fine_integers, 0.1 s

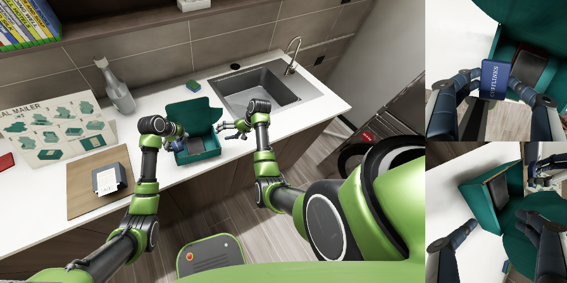R 595 -206 1012, 21 79 -57, 15 55 82, 66, tips 0 -42 146, 12 42 147, -12 41 147. L 583 26 1028, 13 4 -99, 27 -96 0, 43, tips 0 27 145, 12 -32 147, -12 -34 146. Base. Camera 103 -19 1742, 53 -14 -84, -26 -97 0
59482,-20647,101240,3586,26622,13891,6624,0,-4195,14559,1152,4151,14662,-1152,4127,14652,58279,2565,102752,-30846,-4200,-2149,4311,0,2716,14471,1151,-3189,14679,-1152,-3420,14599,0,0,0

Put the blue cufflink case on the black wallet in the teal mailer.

59478,-20651,101238,3584,26624,13892,6617,0,-4246,14547,1152,4176,14664,-1151,4063,14650,59739,-3692,101873,-31208,-1500,-2162,2843,0,1432,14147,1152,-1195,14182,-1152,-3081,14566,7,23,-1
